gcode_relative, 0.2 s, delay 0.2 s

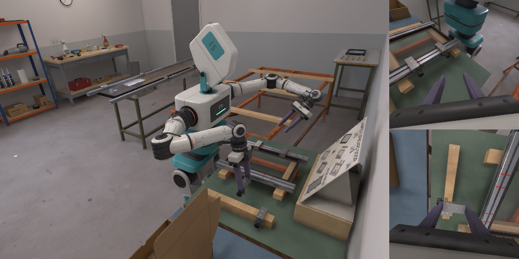R 428 -281 160, 18 0 -98, -1 100 0, 67. L 413 291 169, -51 -46 -73, -78 60 17, 56. Base. Camera 772 -1075 880, -53 71 -47, 81 58 -5

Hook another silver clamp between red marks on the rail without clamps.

T1 G91 G1 X-29.3 Y44.6 Z0.4 A0.0 B0.0 C0.0 S54.7
